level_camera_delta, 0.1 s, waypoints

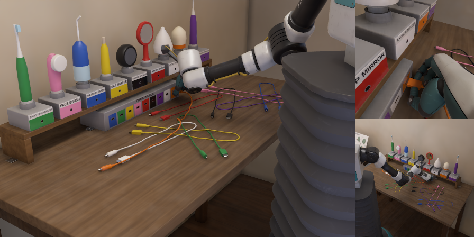R -7 509 1493, -42 86 29, 50 -4 86, 4, tips 16 33 107, 18 60 108, 6 45 63, -10 44 56, -22 42 51. Base. Camera 533, 0 38 93, 100 1 0

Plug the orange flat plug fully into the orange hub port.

R497498501499500500496t502506496i502492496m500500500r500500499l500501500 B500499500
